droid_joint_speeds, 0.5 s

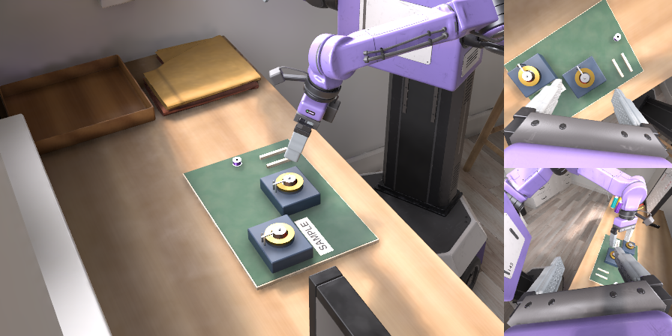R joints 153 77 65 119 130 76 -74, 384 -154 343, 18 84 -51, 95 -2 30, 94. L joints 128 15 52 69 123 78 -57, 605 42 160, 12 -31 -94, -94 -34 -1, 94. Torso joints 562. Camera 1571 716 1025, -60 -50 -62, -60 80 -6

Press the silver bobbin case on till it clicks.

[0.00, 0.00, 0.00, 0.00, 0.00, 0.00, 0.00, 0.00, 0.01, 0.01, 0.00, 0.00, 0.00, 0.02, -0.01, 0.00, 0.000]
